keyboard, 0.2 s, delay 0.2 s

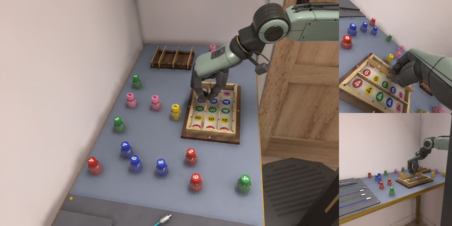R 73 510 572, -6 100 5, -98 -7 18, 0, tips 19 48 148, 30 65 150, 9 64 150, -14 52 68. Base. Camera 574, -6 71 70, 100 8 0

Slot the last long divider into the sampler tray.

> f2 w1
